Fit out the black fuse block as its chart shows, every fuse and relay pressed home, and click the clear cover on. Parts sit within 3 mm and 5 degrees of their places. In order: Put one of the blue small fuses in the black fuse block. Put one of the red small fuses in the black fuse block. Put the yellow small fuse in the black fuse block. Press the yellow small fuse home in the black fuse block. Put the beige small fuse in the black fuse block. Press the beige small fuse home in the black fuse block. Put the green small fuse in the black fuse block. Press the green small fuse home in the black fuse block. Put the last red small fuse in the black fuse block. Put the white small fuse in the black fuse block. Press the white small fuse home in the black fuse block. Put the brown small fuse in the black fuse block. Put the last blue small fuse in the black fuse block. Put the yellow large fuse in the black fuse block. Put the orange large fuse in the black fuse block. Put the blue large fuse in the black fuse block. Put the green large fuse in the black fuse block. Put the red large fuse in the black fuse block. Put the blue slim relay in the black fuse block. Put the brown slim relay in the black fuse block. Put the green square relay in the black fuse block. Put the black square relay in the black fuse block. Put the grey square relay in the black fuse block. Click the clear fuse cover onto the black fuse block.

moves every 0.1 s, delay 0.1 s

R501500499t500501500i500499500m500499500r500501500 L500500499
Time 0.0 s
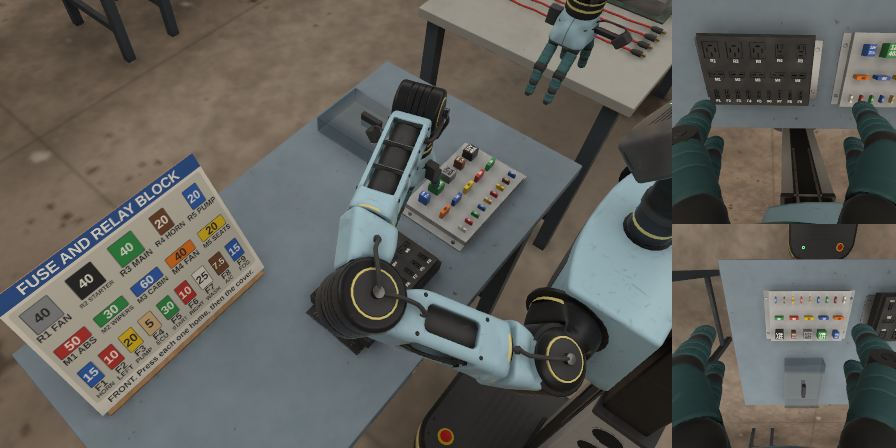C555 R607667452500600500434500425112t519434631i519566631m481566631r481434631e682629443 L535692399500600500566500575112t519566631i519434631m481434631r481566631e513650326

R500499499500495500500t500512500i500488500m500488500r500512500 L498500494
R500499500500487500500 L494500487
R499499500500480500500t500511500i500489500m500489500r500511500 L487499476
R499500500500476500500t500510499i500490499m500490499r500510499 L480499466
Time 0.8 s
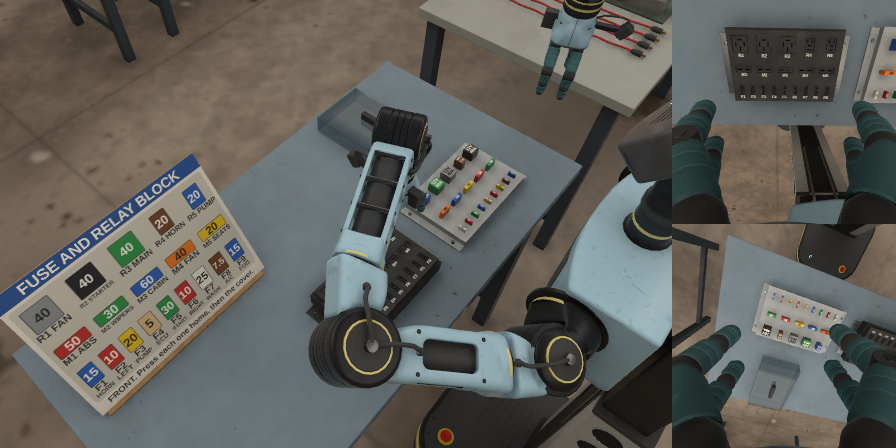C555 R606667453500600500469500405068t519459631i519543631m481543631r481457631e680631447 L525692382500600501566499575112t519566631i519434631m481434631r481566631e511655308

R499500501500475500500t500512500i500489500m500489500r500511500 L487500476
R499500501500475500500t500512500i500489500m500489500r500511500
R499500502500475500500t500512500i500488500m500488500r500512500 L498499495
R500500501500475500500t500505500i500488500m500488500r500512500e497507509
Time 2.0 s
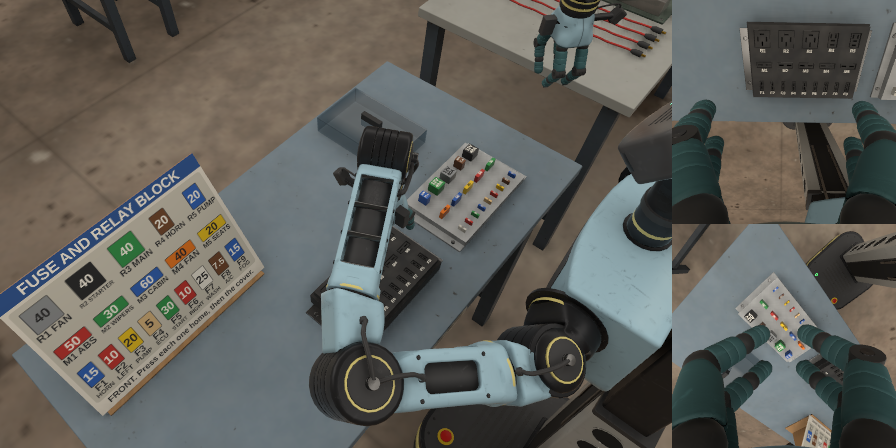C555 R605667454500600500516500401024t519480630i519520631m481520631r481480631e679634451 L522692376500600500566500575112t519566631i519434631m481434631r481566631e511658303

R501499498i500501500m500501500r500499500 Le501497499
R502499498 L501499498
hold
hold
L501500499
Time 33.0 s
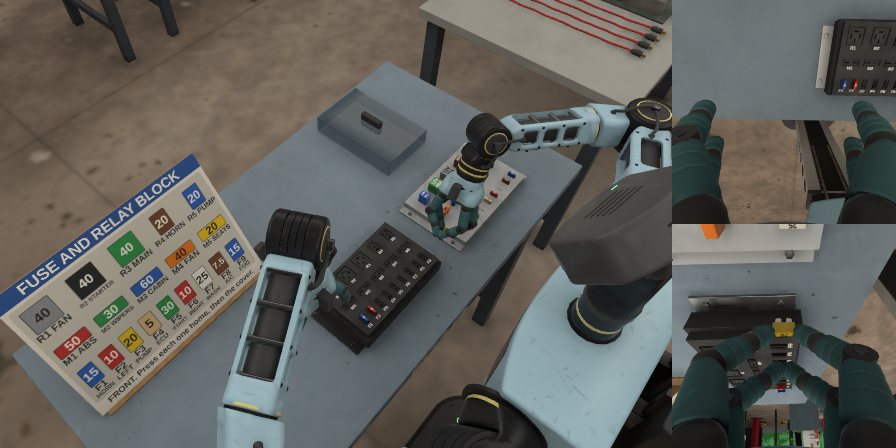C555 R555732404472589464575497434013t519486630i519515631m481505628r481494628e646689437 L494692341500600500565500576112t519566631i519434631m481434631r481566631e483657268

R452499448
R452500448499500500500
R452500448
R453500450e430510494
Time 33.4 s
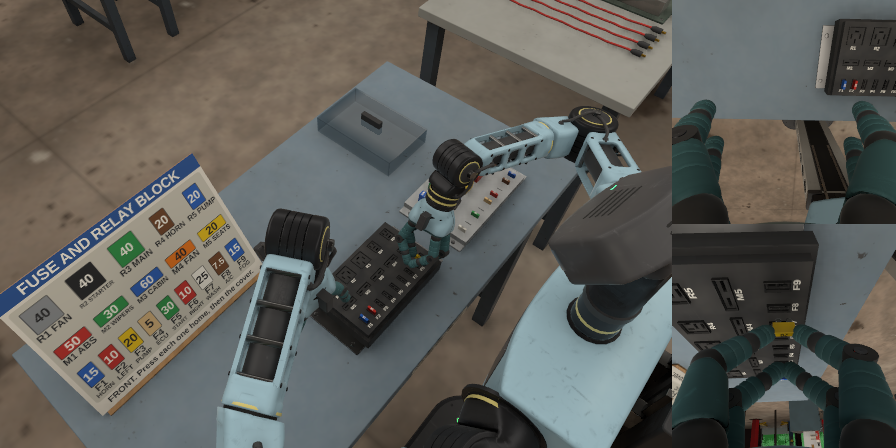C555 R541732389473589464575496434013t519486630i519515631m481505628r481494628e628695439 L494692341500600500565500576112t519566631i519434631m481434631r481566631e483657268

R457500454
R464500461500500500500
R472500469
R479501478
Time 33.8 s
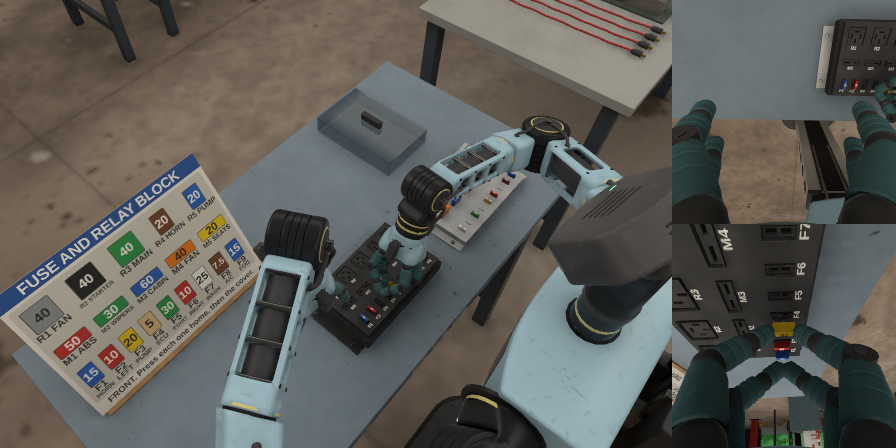C555 R526732373473589463575495434013t519486630i519515631m481505628r481494628e603698435 L493692340500600500565500576112t519566631i519434631m481434631r481566631e483657267

R487503486
R493505492
R497504496
hold
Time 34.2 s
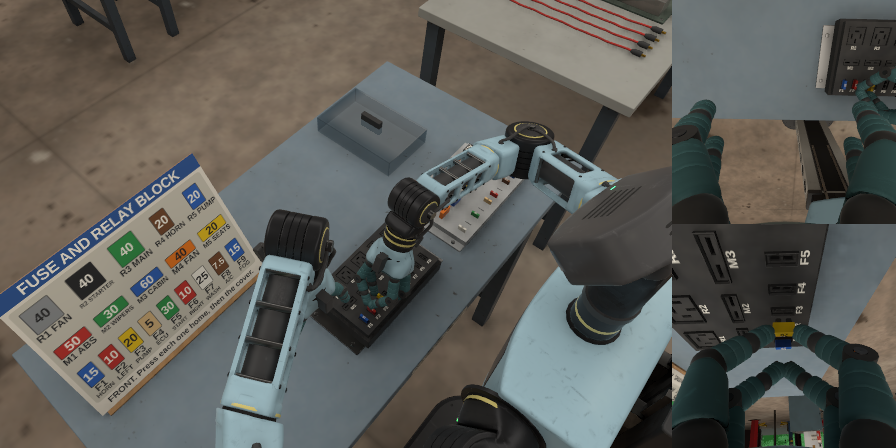C555 R522733370473589464575496434013t519486630i519515631m481505628r481494628e598698434 L493692340500600500565500576112t519566631i519434631m481434631r481566631e483657267

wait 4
R502499500
hold
hold
R502500500
hold
hold
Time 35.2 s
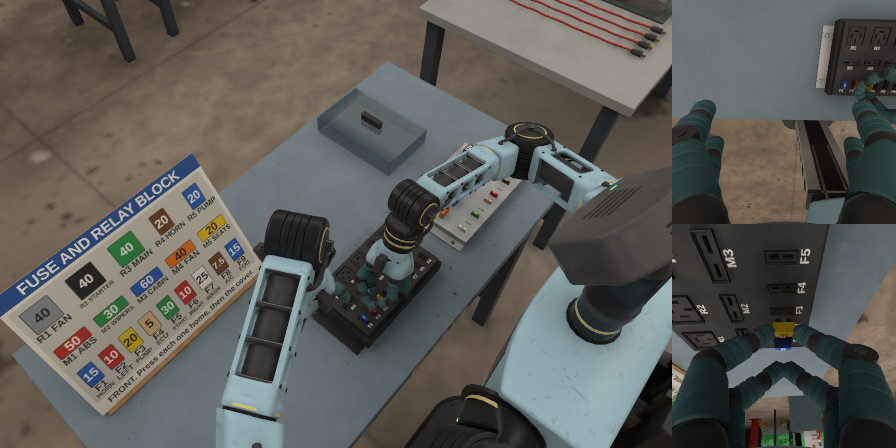C555 R522733369473589463575496434013t519486630i519515631m481505628r481494628e598699433 L494692340500600500565500576112t519566631i519434631m481434631r481566631e483657267

R501502501t500521490i500467480m500476484r500525484
R500504501t500523488i500464476m500473480r500528480
R500506501t500524488i500463476m500472480r500528480
R501506500
R501506500
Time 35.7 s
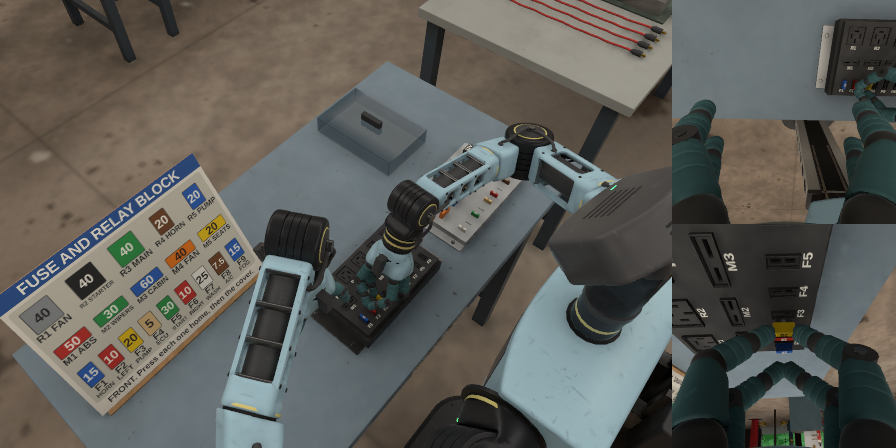C555 R522734370473589463575496434012t519486630i519514631m481505628r481495628e598699433 L494692340500600500565500576112t519566631i519434631m481434631r481566631e483657267

R501505500
R501504500
R502504500
R502505500
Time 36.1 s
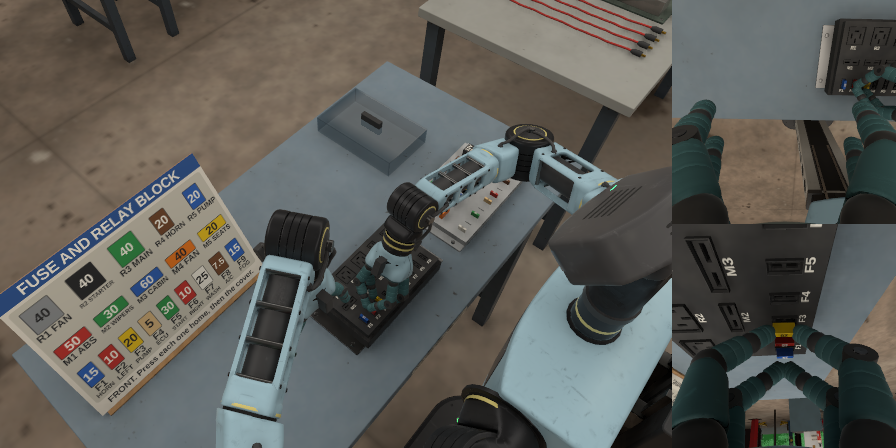C555 R522736370473589463575496434012t519486630i519514631m481505628r481495628e599700433 L494692340500600500565500576112t519566631i519434631m481434631r481566631e483657267

R501506500
R501507500
R501508499
R501508500
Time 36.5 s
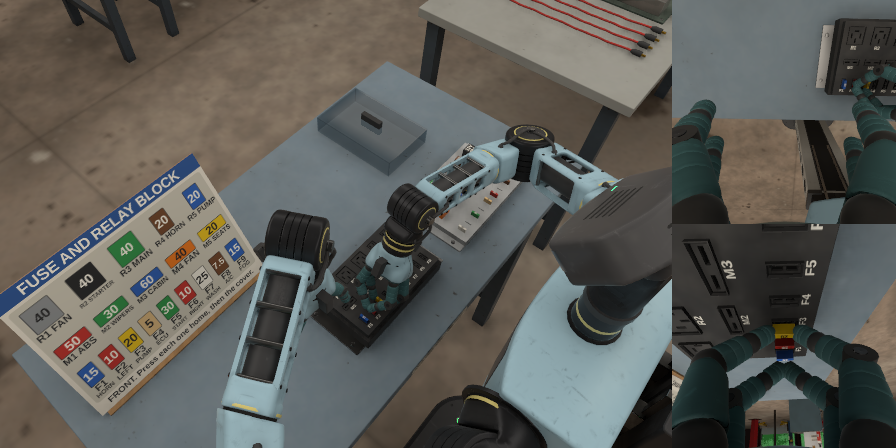C555 R522737370473589464575496434012t519486630i519514631m481505628r481495628e599700433 L494692340500600500565500576112t519566631i519434631m481434631r481566631e483657267

R501508500
hold
hold
R501502500501501501500t500517492i500470483m500478486r500522486
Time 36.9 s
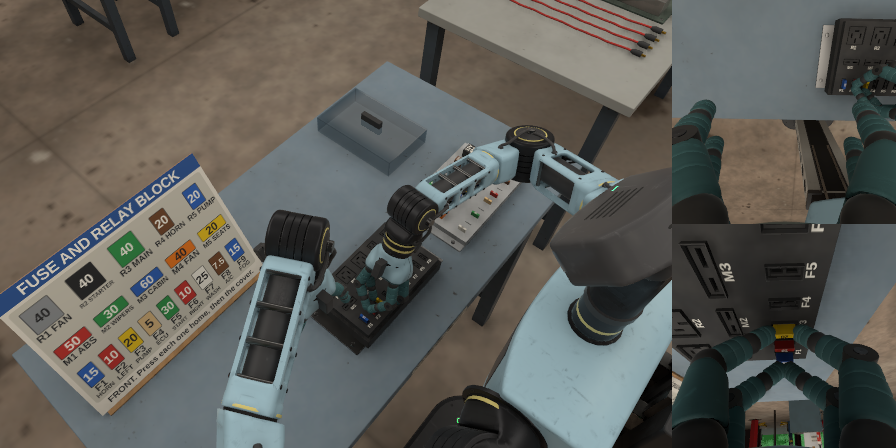C555 R522737370473589464575496434012t518486630i519515631m481505628r481495628e599701433 L494692340500600500565500576112t519566631i519434631m481434631r481566631e483657267

R502499499502501503500t500506498i500489496m500492496r500508496
R502498499t500499500i500501500m500501500r500499500
R501497499501500502500t500497500i500503500m500503500r500497500
R501494500t500496500i500505500m500505500r500495500
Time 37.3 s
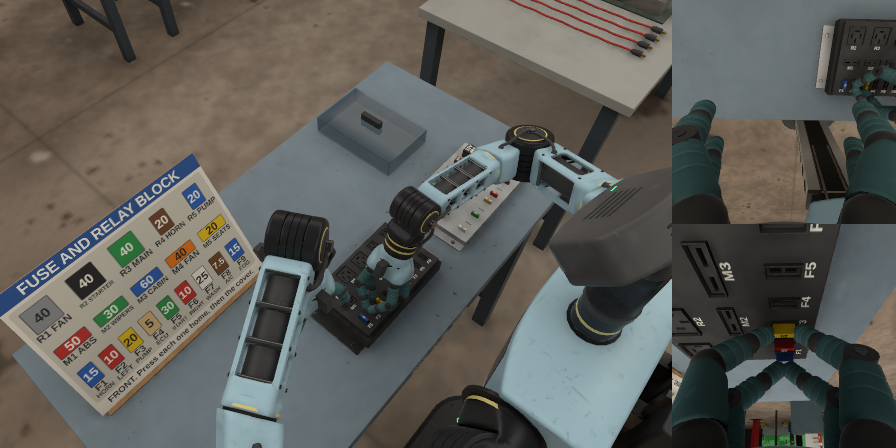C555 R522737370471589466575499434015t518484630i519516631m481506629r481493629e599700433 L493692340500600500565500576112t519566631i519434631m481434631r481566631e483657268

R501491499t500493500i500506500m500511501r500489501
R503487498m500511502r500489502
R506486496t500498501i500502500m500510502r500490502
R510489492
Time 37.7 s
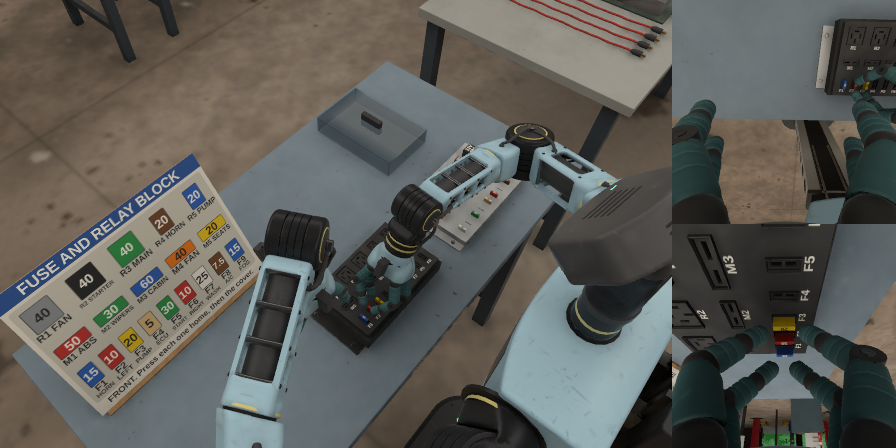C555 R522735369470589466575500434027t518478630i519521631m481515629r481485629e599699434 L494692340500600500565500576112t519566631i519434631m481434631r481566631e483657267

R514495489m500504501r500496501
R512502491
R508507494
R503510497
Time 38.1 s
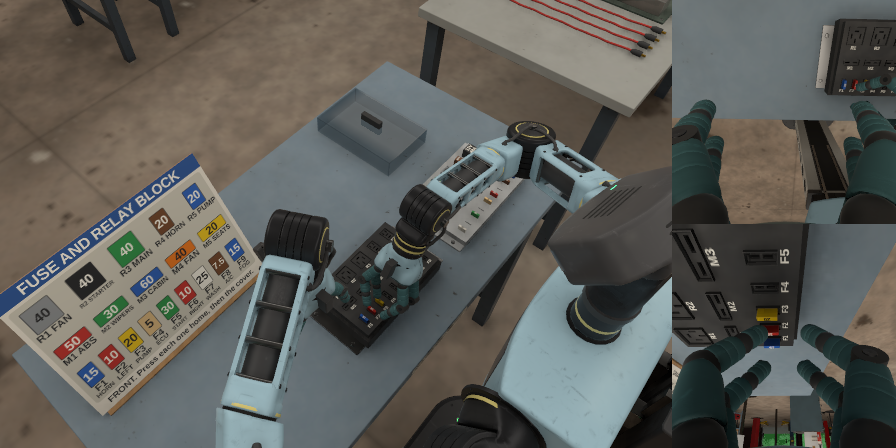C555 R526732367470589466575500433027t518479631i519522631m481520631r481479631e599699434 L494692340500600500565500576112t519566631i519434631m481434631r481566631e483657267

R501511499
R501509500
hold
Rt501498501
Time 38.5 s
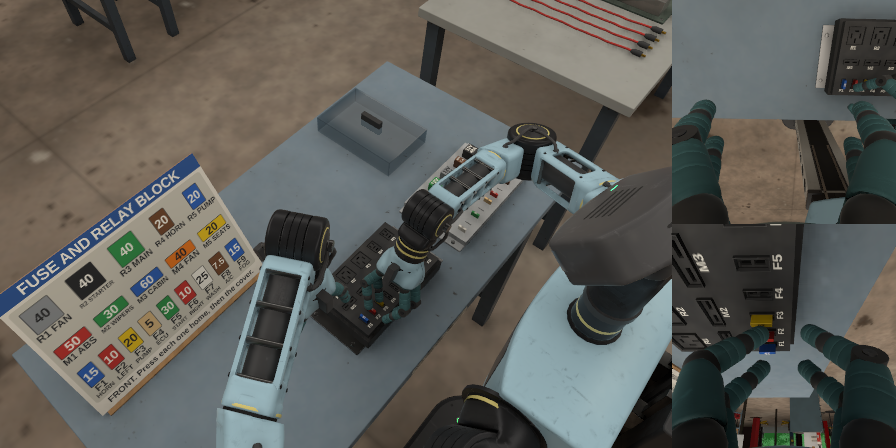C555 R526734366469589467575501434026t517480630i519522631m481521631r481479631e600700434 L494692340500600500565500576112t519566631i519434631m481434631r481566631e483657267

R501507499
hold
Rt502497502
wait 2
R501501500t503497502
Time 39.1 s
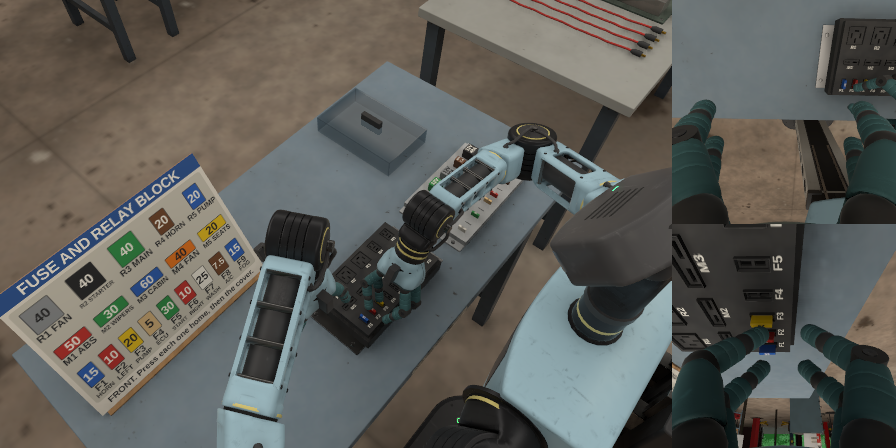C555 R526734366469589467575501434026t518480630i519522631m481521631r481479631e600700434 L494692340500600500565500576112t519566631i519434631m481434631r481566631e483657268

R502496500
R504489503t503497502
R508484508
R520486521t499500500
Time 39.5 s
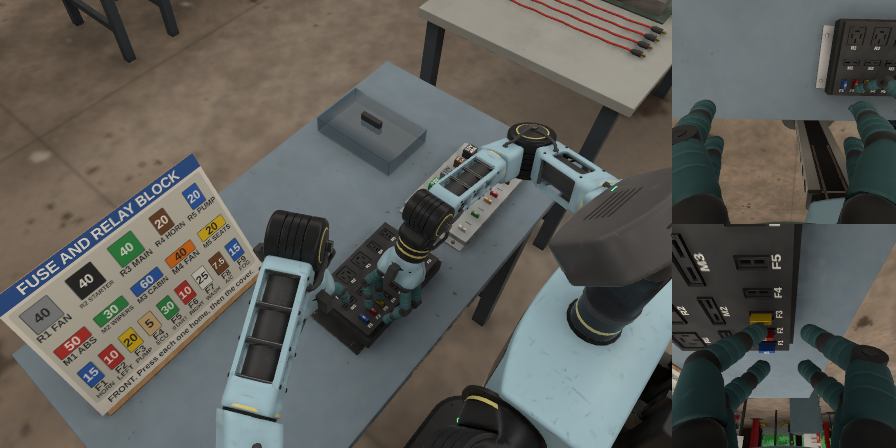C555 R527733366470589467575500434028t520478632i519522631m481521631r481479631e600699434 L493692340500600500565500576112t519566631i519434631m481434631r481566631e483657268

R532491534t498502499
R541497544
R545499549
R546500550
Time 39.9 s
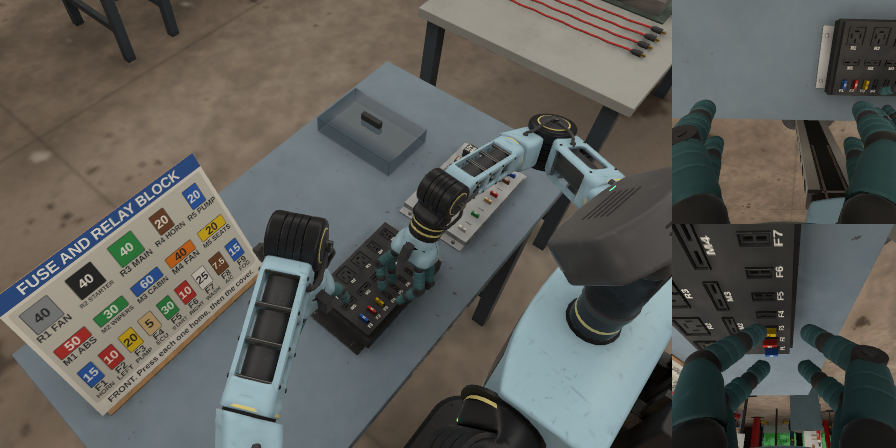C555 R536730378470589466575500433027t519478632i519522631m481521631r481479631e618696439 L494692340500600500565500576112t519566631i519434631m481434631r481566631e483657267

R546500550
R546500550
R547500550
R546500551
